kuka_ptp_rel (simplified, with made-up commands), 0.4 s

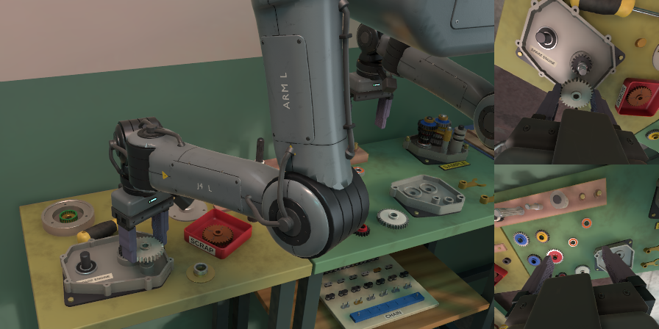R joints 0 -2 -1 101 -9 -101 10, 429 -221 156, 0 0 -100, 0 -100 0, 94. L joints -22 -7 23 108 -24 -84 25, 276 331 73, 1 0 -100, 42 -91 0, 58. Torso joints 646. Base. Camera -480 511 682, 78 -38 -50, -41 -91 5

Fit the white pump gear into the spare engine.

L: PTP_REL {A1 0.13, A2 0.76, A3 -0.56, A4 -1.32, A5 0.38, A6 1.02, A7 0.36}
L: GRIP(51.8)
